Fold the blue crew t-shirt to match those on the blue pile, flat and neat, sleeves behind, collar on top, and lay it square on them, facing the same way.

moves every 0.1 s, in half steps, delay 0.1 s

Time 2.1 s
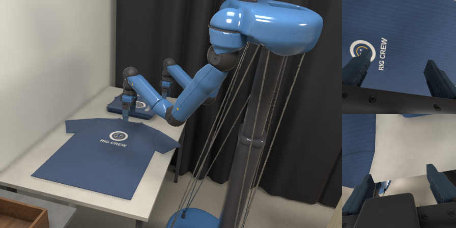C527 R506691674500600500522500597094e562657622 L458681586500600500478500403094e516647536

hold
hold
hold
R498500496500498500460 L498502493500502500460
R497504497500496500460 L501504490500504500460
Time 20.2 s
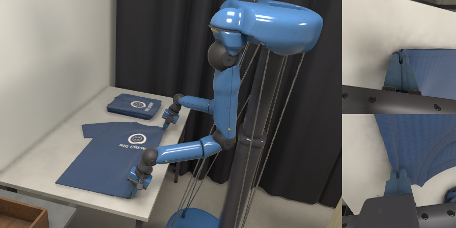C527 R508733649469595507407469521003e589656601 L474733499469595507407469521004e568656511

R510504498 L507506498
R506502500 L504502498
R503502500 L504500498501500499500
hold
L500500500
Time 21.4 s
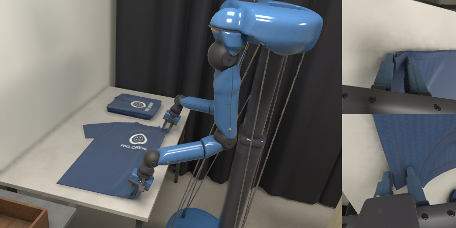C527 R509734649469595507407469521027e590656600 L476734499470595507407469521028e568656511

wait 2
R503496500500500497500 L503496500499500499500
R507490498 L507492498498500496500
R511484496500500494500 L511484496498500493500
R514476496498500490500 L514476496499500492500
R508464499496500489500 L508464499498500490500
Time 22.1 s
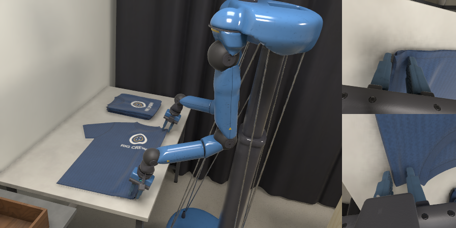C527 R511731649473596507406472521027e591656600 L477731498473596506406473522028e569656512

R499454501496500489500 L499454501496500489500
R486444504498500487500 L485444502496500486500
R475440504496500486500 L475440504498500485500
R468452506496500486500 L468450506498500487500
R464466508496500489500 L464466508498500490500
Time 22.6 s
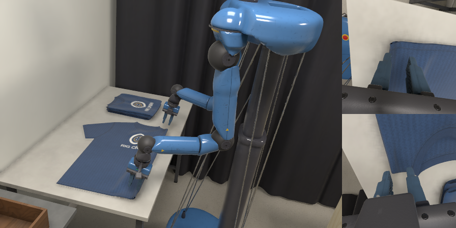C527 R508717649484599504404484522027e584658606 L474717499484599503404484522028e561658509

R459476510498500490500 L459478510498500490500
R454482510498498493500 L455482511499500492500
R448484510498500493500 L447482512499500492500
R443486511498500493500 L441486512498500493500
R436488515498500493500 L436488512498500493500
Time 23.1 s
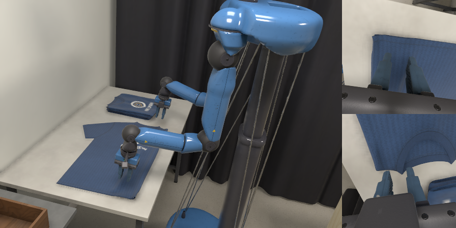C527 R496711652492600502403492522027e569658615 L462712502493600502403492522028e544658507

R433490515498500493500 L433490515498500493500
R434492514498500493500 L433492515500500494500
R438494512 L440494514500500494500
R448496510500500497500 L450496512
R459496510500500497500 L461496508500500497500
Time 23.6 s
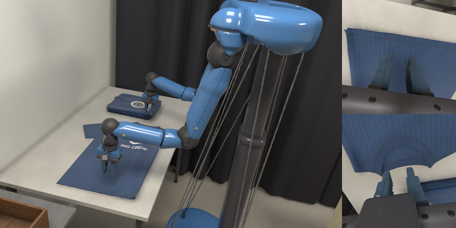C527 R480710656498600500402498522027e553656622 L446710505499600500402499522028e527656507

R473496506 L473498506
R485498502499500499500 L483498504
R493500502 L493500502500500500500
hold
hold
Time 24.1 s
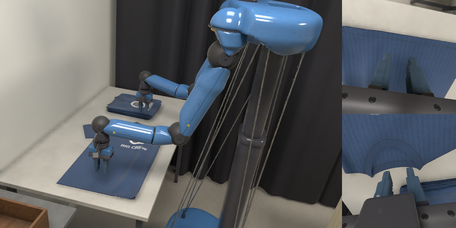C527 R473709657500600500402500522027e545653625 L439710507500600500402500522028e519653507

L501498499
hold
hold
R500504500 L500504500
R500516500e501518499 L500516500e500516500
R501532499e501536499 L500532500e500534500
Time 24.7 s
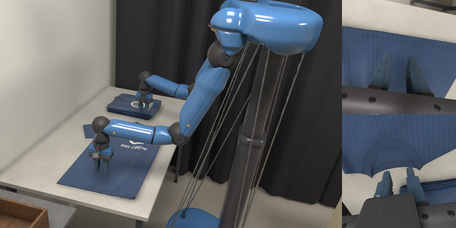C527 R473710657500600500402500522027e546653625 L439710507500600500402500522028e519653507

R501546499e501544499 L500546500e500544500
R500550500e500542500 L500550500e500542500
R499546501e500540500 L500546500e500540500
R500540500e500540500 L500540500e500540500
R500532500e500540500 L500532500e500540500
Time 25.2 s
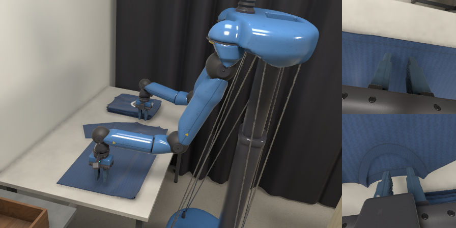C527 R473724657500600500402500522027e546666625 L439724507500600500402500522028e519666507

R500520500e500534500 L500520500e500534500
hold
hold
hold
R503500500
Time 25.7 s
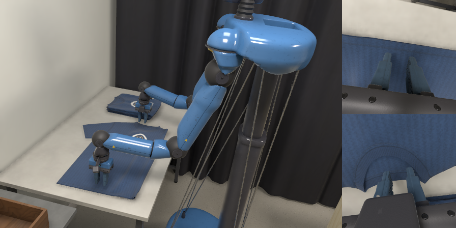C527 R473726657500600500402500522027e545670625 L439726507500600500402500522028e519670507

hold
R497500500500500500522 L499500501500500500522
R492500501 L493500502
R482500503 L485500502
R470500503 L475500504
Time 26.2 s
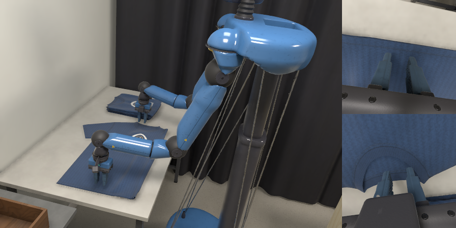C527 R471726658500600500402500522040e544669625 L437726507500600500402500522032e517670507

R458500505500498500500 L465500506500498500500
R449502506 L455500508
R447502509 L452502509
R448502507 L454504507500498500500
R452502506501498501500 L458504505
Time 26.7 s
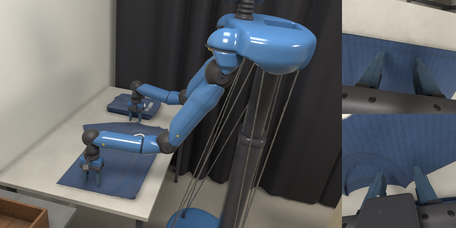C527 R457727660500600500402500521049e531663630 L426727509501600500402501521050e505664508

R457504507 L462504507
R459508507500498500500 L466508508
R462514507 L468516506
R468520506 L471522506
R476526506 L479524506
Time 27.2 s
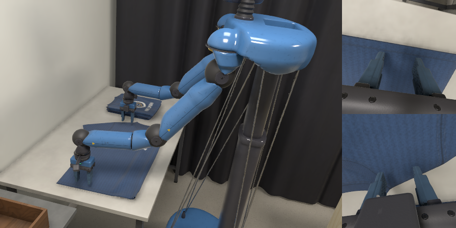C527 R447730661500600500402500520049e521656633 L417730511501600500402501520050e496658509

R483524504 L486522504
R490516502 L493516502
R497508500 L497506500
R500502500
L500500500
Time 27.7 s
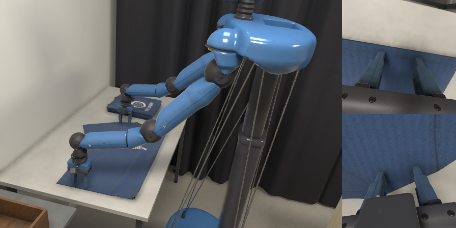C527 R444735662500600500402500520049e515650635 L414735512500600500402500520050e491654509

L500500500500498500500
hold
hold
R500502500 L500504500
R500504500 L500506500
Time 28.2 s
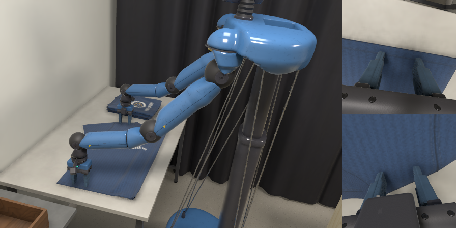C527 R444735662500600500402500520049e515650635 L414735512500600500402500520050e491654509

R500506500 L500506500
R500508500 L500506500
R500506500 L500506500
R500506500 L500506500
hold
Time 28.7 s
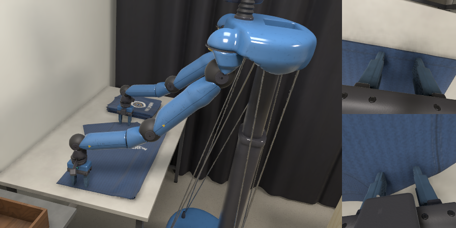C527 R444736662500600500402500520049e513649635 L414736512500600500402500520050e490653509

hold
hold
R500504500500500500497 L500506500500500500497
R501504499500500500508
hold
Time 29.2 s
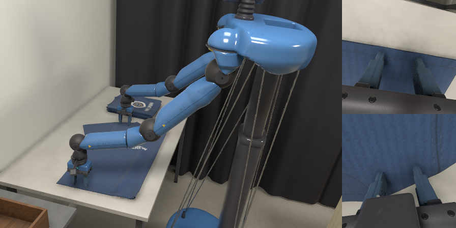C527 R444736662500600500402500520049e513649635 L414736512500600500402500520047e489653509

L500506500500500500497
hold
R500504500500500500497 L501506501500500500497
hold
L500506500501500499497
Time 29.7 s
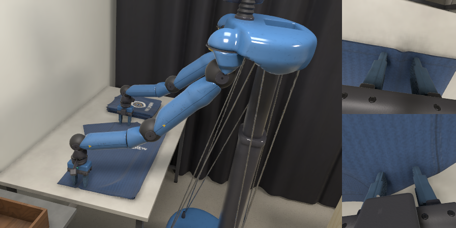C527 R444736662500600500402500520048e513649635 L414736512499600500402500520041e490653509

R500504500500500500508
L500506500500500500497
R500504500500500500497
L503506500500500500497
hold
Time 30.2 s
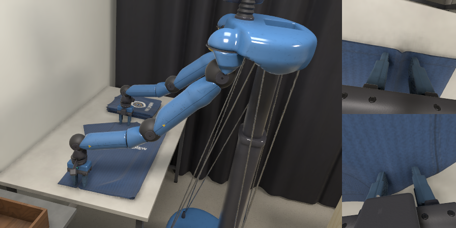C527 R444736662500600500402500520046e514649635 L414736512499600500402499520033e490653509

R500504500500500500508 L501506501499500499497
R500504500500500500497
L500506500501500499497
hold
L501506499500500500497
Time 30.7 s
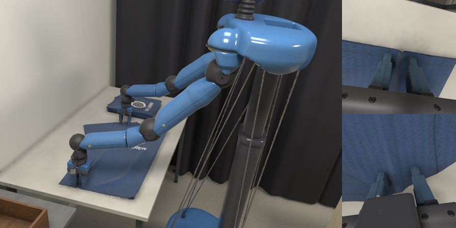C527 R444736662500600500402500520043e513649635 L413736512500600500402500520027e489653509

R501504499500500500497
L503506500500500500497
R500504500500500500497
L501506499501500499497
R500504500500500500497
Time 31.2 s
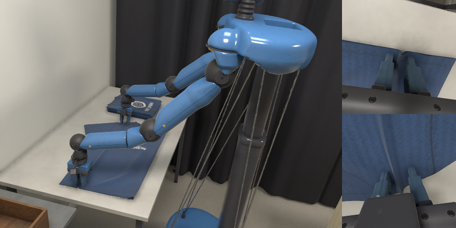C527 R444736662499600500402499520033e514649635 L414736512500600500402500520019e490653509

L500506500499500499497
R500504500500500500497
L500506500500500500497
R500504500501500499497
L503506500500500500497
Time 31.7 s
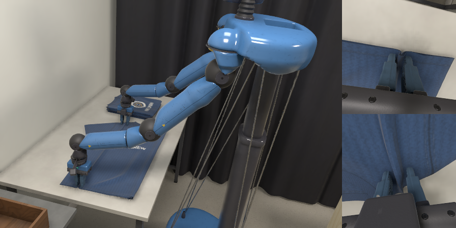C527 R444736662500600500402500520025e513649635 L413736512500600500402500520014e489653509

R500504500500500500497
L503506500501500499497
R503504500500500500497
L500506500499500499497
R500504500500500500497
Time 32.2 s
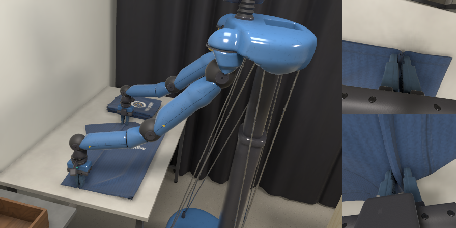C527 R444736662499600500402499520019e514649635 L413736512500600500402500520005e489653509

hold
R500504500500500500497
hold
R500504500499500499497
hold
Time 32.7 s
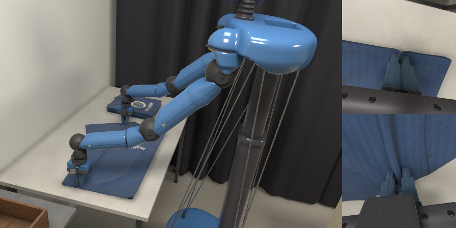C527 R444736662499600500402500520011e514649635 L413736512500600500402500520005e489653509

R500504500500500500497
hold
R500504500501500499497
hold
hold
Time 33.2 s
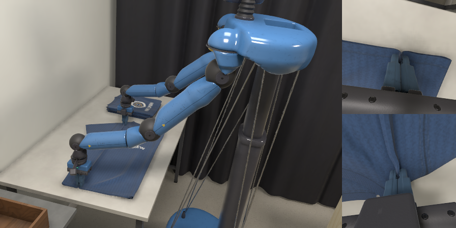C527 R444736662500600500402500520004e513649635 L413736512500600500402500520005e489653509

hold
hold
R503498500500500500504 L503500500500500500497
R503490500 L504492498
R506476500 L505476497501500501500
R510462501500500503500 L510462495501500501504
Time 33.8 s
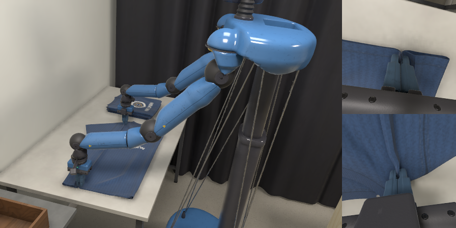C527 R444734662500600500402500520004e516652634 L414734512500600500402500520005e492655509

R517456499 L517456493500500503500
R523456499500500503500 L519454493500500503504
R524458497502500504500 L524456494502500504500
R525460496502500504500 L527460494502500504500
R529464494502500504500 L529466494500500503500
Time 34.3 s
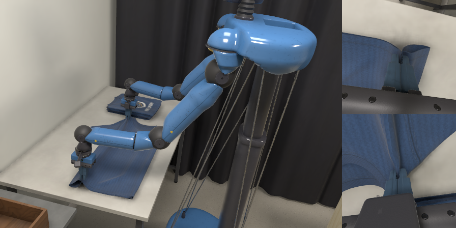C527 R450722661495600501402495520004e527660631 L420722510496600501402496520004e502662508

R529468494500500503500 L528470493500500503500
R524478494500500503500 L522478493500500503500
R514488496 L514488496500500503500
R507496498 L506496500
hold
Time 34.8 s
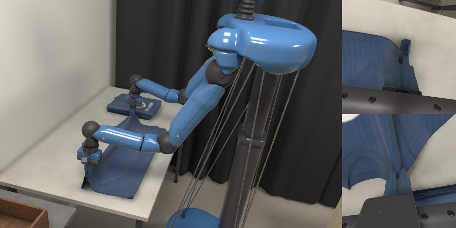C527 R455717660493600501402493520004e533664629 L425717509493600501402493520004e508666507

L500500500
hold
hold
hold
R501498501
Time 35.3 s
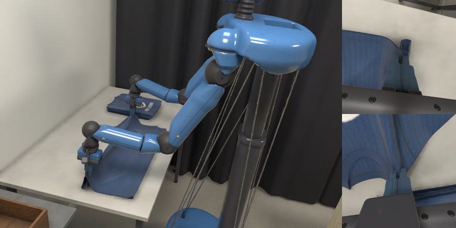C527 R455717660493600501402493520004e533664629 L425717509493600501402493520004e508666508

hold
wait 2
R501498501 L500498500
R501490501e501492501 L500490500e500490500
R500474500e500476500 L500474500e500474500
R500460500e500462500 L501458499e500462500
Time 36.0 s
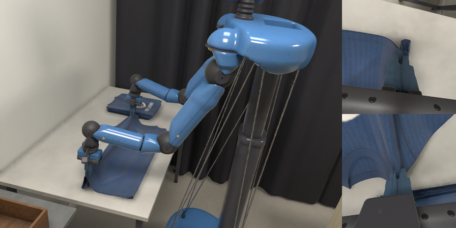C527 R455715660493600501402493520004e533662629 L424716509493600501402493520004e508663508

R500450500e500458500 L501450499e500458500
R503450500e500460500 L501450499e499458499
R500456500e500460500 L500456500e499458499
R500468500e501460501 L500468500e500460500
R500484500e503472500 L500484500e500472500
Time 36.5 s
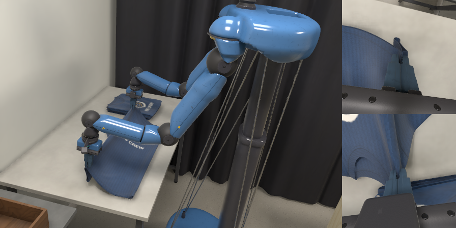C527 R455704660493600501402493520004e533653629 L425704509493600501402493520004e508654507

hold
hold
hold
hold
hold
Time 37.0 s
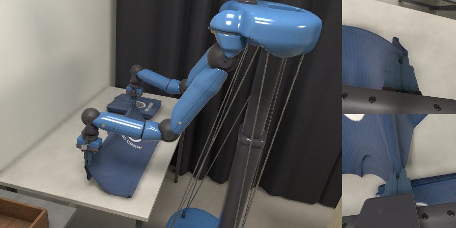C527 R455702660493600501402493520004e533649629 L424702509493600501402493520004e508651507

hold
R503494500 L503496500
R507488498500500503500 L507490498500500503500
R513482498500500506500 L514482496502500504500
R521474497502500507500 L521474494500500506500
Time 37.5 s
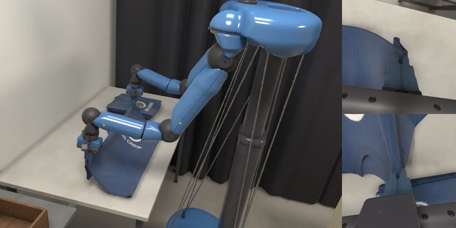C527 R456701660493600501402492520004e534650629 L425701509492600501402492520004e509651507

R529468494502500507500 L529466494501500508500
R535462494502500510500 L535462494502500510500
R539460492502500513500 L539460492504500511500
R542460492502500513500 L541460490502500510500
R543462490502498510500 L543464490502500510500
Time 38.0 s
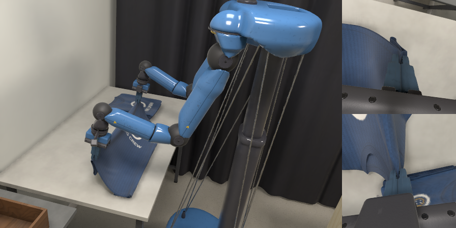C527 R465691658482598504404482520004e547656624 L434691507483598503403483519004e522656506

R545466492502498507500 L545466489502500510500
R546470490502500507500 L546468490501500508500
R547470489502502507500 L547470489500500506500
R549472490500500506500 L549474490500500506500
R548476491500500506500 L549476490500500506500
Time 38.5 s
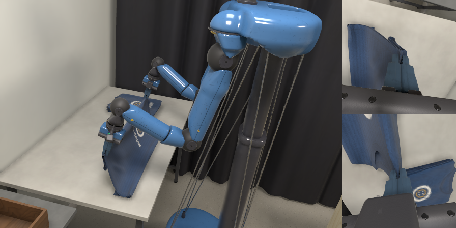C527 R476682655475597505405475519004e556658620 L445683504476597505405475519004e532659506

R542482492502500504500 L541480490502500504500
R532486494500500503500 L531486492502500504500
R521490494500500503500 L521492494
R511494496 L513496498
R506498500 L504498498
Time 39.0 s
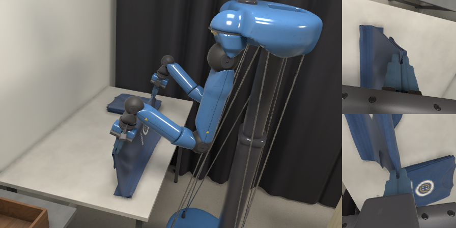C527 R486678653471596506406471519004e565660617 L456678502472596506406471519004e542660506

L501498499
R500500500
hold
L500500500
hold
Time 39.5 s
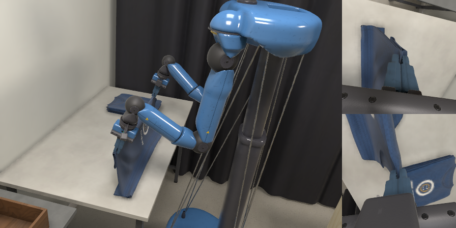C527 R487678653471596506406471519004e566660616 L456678502472596506406471519004e542660506

hold
hold
hold
hold
hold
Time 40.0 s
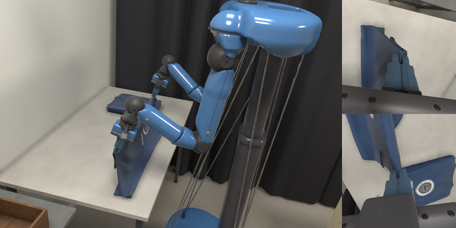C527 R487678653471596506406471519004e566660616 L456678502472596506406471519004e542660506

hold
hold
R503498500 L504498498
R508496499 L507498498500500503500
R515494498501500501500 L514496496
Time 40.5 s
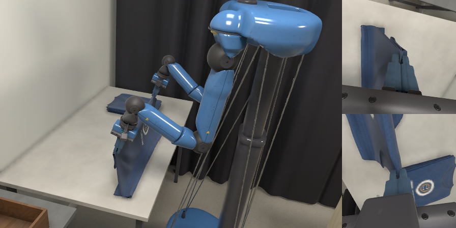C527 R487677653471596506406471519004e566660616 L457678502472596506406471519004e543660506

R522490496 L521494494
R529488494500500503500 L529492494500500503500
R536488492500500503500 L535492494
R541490490500500503500 L538492491500500503500
R542492492500500503500 L541494490502500504500
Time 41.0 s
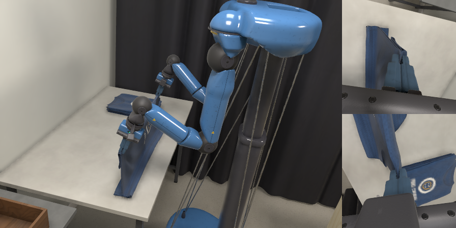C527 R495675651469595506407469519004e573660612 L464676500470595506407469519004e551660507

R542496492 L541498490
R543498490501500501500 L541500490
R542500492 L539500492
R539500492 L536500492
R532500494 L531500492
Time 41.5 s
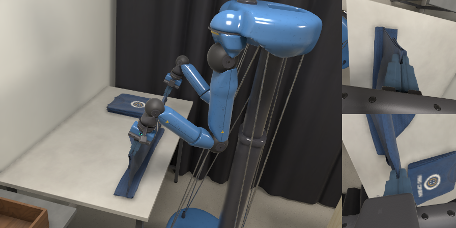C527 R506674649468594507407467518004e583660606 L475676498468594507407467519004e562659510

R524500494 L524500494
R517500496 L514498496
R510500498 L508500497
L504500498
R501500501
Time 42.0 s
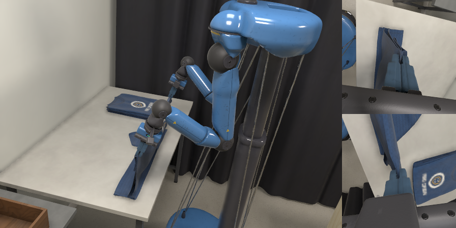C527 R512674647468594507407467518004e586659603 L480676496468595507407467519004e566659512

hold
hold
hold
hold
hold
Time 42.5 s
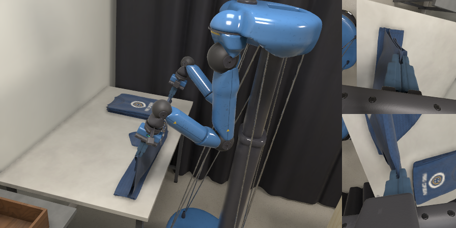C527 R512674648468594507407467518004e586659603 L480676496468595507407467519004e566659512

hold
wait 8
R500500500 L500502500
R497504500 L497504500499500499500
R494508500499500499500 L494508500
R493512502 L493512502500500497500
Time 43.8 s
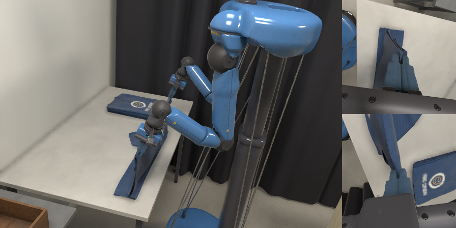C527 R511675648468595506407467519004e586659603 L479676497469595506407468519004e566659512

R489518504500500497500 L489516504500500497500
R485522505501500496500 L485520502498500496500
R479524506500500497500 L480524504498500496500
R475526504498500496500 L475524504500500497500
R471528506500500494500 L471524506500500497500
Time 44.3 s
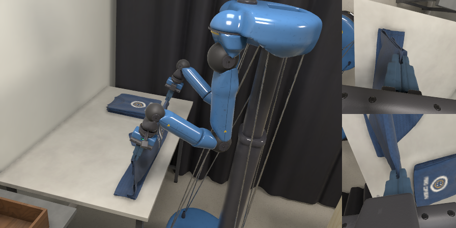C527 R506682649472596505406471519004e583660606 L474683498472596506406472519004e561659510

R466528508 L466526508498500496500
R464528508500500497500 L464528508498500496500
R464526508498500496500 L464528508498500496500
R464528508500500494500 L465526506500500494500
R466530508500500494500 L468528506500500494500
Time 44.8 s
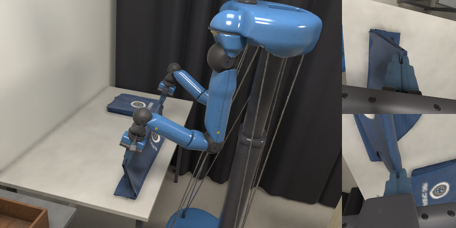C527 R496690651476597505405476519004e575660611 L465691500477597505405477520004e552660508

R466530508500500494500 L468530506500500494500
R466528508500500494500 L468528506498500496500
R468530506498500493500 L468528506498500496500
R468530506498500493500 L469530508498500493500
R466530508500500494500 L468530506498500493500
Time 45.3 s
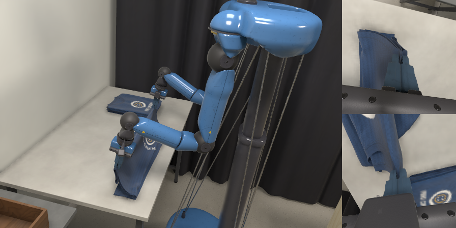C527 R488698653482598503404482519004e568660615 L457698502482598504404482520004e545660507

R468530509498500496500 L468530506498500496500
R472530507498500496500 L471528506498500496500
R473526506500500494500 L473526506500500494500
R478522504 L478522504
R480520504500500497500 L483518504500500497500
